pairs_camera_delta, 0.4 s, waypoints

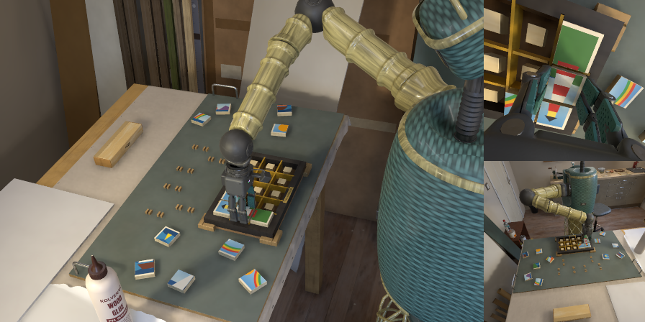R 3 139 1556, 8 77 63, -37 61 -70, 51. Base. Camera 2073, -8 -77 -63

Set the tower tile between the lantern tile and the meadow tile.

position x=+1 y=+1 z=+1 rotation rx=-0.3 ry=-0.2 rz=+0.3 grip=+15 | base forward=+0 left=+0 turn_left=+0.0
